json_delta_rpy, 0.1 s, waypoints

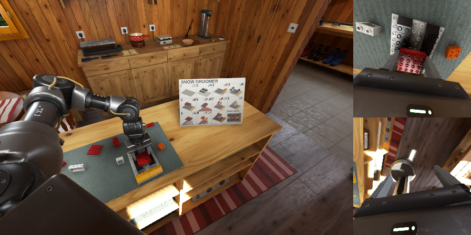R 460 -306 381, 0 0 -100, 0 -100 0, 110. L 413 393 55, 0 0 -100, 84 -55 0, 62. Base. Head 28 42. Camera 124 39 689, 66 35 -67, 47 -88 0

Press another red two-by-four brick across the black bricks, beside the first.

{"right": {"position": {"x": -0.2, "y": -0.5, "z": -0.1}}, "left": {"position": {"x": 0.1, "y": 0.1, "z": 3.8}, "rotation": {"roll": 0.1, "pitch": -0.1, "yaw": 0.8}, "grip": 0.48}, "base": {"forward": 0.2, "left": 0.0, "turn_left": 0.0}, "head": {"pan": -0.1, "tilt": 0.0}}
